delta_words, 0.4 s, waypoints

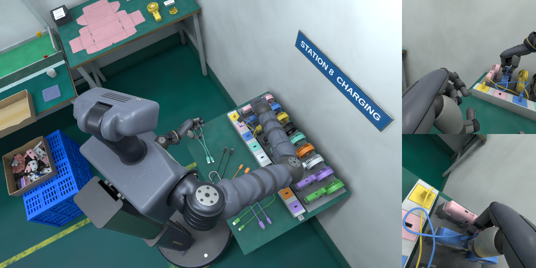R 132 1137 681, 18 98 7, -24 -2 97, 0, tips 11 40 125, 16 54 126, 6 45 62, -10 43 56, -22 42 51. L -138 1115 589, 79 62 2, -25 35 -91, 11, tips 17 -29 107, 17 -66 108, 7 -43 74, -10 -40 66, -21 -40 60. Base. Camera 1224, -12 88 45, 99 14 0

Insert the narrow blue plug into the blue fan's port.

R right 3 down 7 near 5 tipnear 1t508535482i508464480m500500500r500500500l500500500 L right 1 down 1 away 1 tipaway 0 close 1t500501500i500500500m500500500r500500499l500500500 B500500500
